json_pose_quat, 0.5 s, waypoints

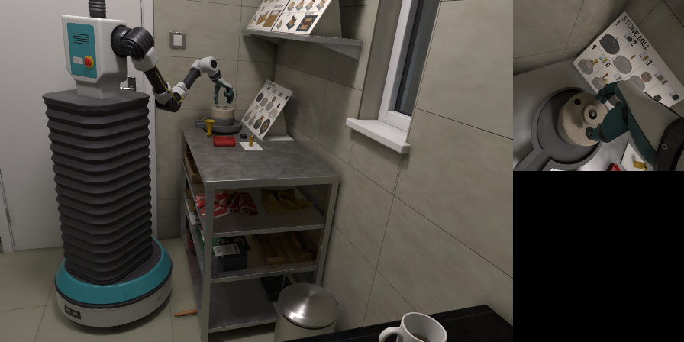R 582 -262 1005, 0 0 -100, 88 -47 0, 62, tips 15 8 124, 24 85 126, 6 85 125, -10 41 66, -21 39 60. Base. Camera -1176 -1223 1390, 86 35 -36, 41 -91 8
{"arm": {"position": [0.582, -0.262, 1.005], "rotation": [0.000, -0.858, -0.513, -0.001], "gripper": 0.062, "thumb": [0.015, 0.008, 0.124], "index": [0.024, 0.085, 0.126], "middle": [0.006, 0.085, 0.125], "ring": [-0.010, 0.041, 0.066], "little": [-0.021, 0.039, 0.060]}, "base": [0.000, 0.000, 0.000]}

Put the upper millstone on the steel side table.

{"arm": {"position": [0.582, -0.263, 0.992], "rotation": [0.000, -0.858, -0.514, -0.002], "gripper": 0.052, "thumb": [0.015, 0.013, 0.124], "index": [0.024, 0.080, 0.126], "middle": [0.006, 0.080, 0.125], "ring": [-0.010, 0.041, 0.065], "little": [-0.021, 0.040, 0.059]}}
